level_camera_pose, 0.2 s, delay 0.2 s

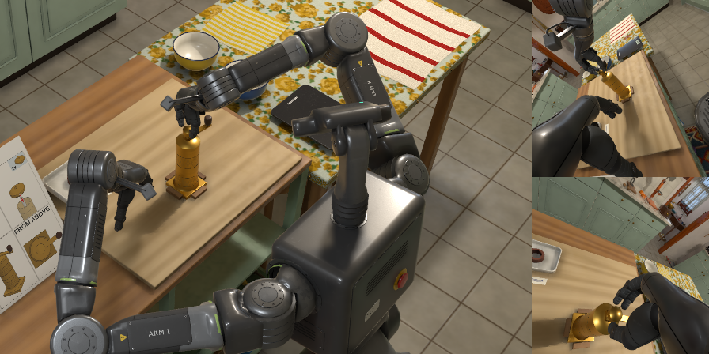R -44 1364 1443, 0 100 0, -42 0 91, 28, tips 15 26 124, 24 69 125, 5 70 125, -10 43 56, -22 41 51. L -142 1338 1176, 1 100 0, -40 0 -92, 94, tips 15 7 125, 24 -101 125, 6 -102 126, -10 -40 66, -21 -39 59. Base. Camera 1571, 7 72 69, 100 -9 0
R489841611500600500458500591028t500500500i500500500m500500500r500500500l500500500 L465835544501600500460500408094t500500500i500500500m500500500r500500500l500500500 B500500500

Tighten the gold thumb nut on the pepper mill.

R498827610500600500454500589080t500472501i500527500m501527500r500498506l500499506 Li500500501l500500499
